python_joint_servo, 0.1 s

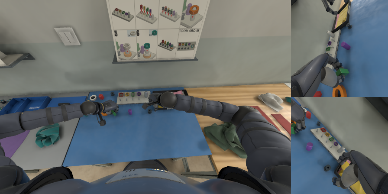R joints 55 36 -79 119 28 -76 63, 473 -51 118, 0 0 -100, 95 33 0, 50, tips 15 15 124, 24 79 125, 6 79 126, -10 40 66, -22 39 60. L joints 59 64 -95 113 38 -32 20, 470 229 40, 15 14 -98, -65 76 0, 11, tips 15 -31 124, 24 -58 125, 7 -57 125, -9 -41 57, -21 -40 52. Torso joints 753. Base. Head 0 52. Camera 126 0 657, 62 0 -79, 0 -100 0
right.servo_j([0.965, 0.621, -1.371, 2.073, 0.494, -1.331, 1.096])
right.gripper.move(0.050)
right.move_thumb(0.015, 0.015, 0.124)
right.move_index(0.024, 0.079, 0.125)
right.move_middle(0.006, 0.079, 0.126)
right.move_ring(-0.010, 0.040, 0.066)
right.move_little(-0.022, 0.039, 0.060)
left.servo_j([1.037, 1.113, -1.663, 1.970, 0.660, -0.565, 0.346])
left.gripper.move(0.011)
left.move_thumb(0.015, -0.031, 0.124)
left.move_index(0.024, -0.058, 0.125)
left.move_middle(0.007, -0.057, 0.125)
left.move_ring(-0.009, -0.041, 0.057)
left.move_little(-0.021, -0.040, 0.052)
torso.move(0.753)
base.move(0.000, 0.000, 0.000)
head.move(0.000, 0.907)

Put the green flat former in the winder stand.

right.move_thumb(0.015, 0.014, 0.124)
right.move_ring(-0.010, 0.040, 0.065)
right.move_little(-0.021, 0.039, 0.059)
left.servo_j([1.096, 1.121, -1.667, 1.995, 0.742, -0.595, 0.287])
left.gripper.move(0.000)
left.move_thumb(0.017, -0.048, 0.118)
left.move_index(0.023, -0.051, 0.122)
left.move_middle(0.006, -0.049, 0.121)
left.move_ring(-0.010, -0.041, 0.057)
left.move_little(-0.021, -0.041, 0.052)
head.move(0.001, 0.907)
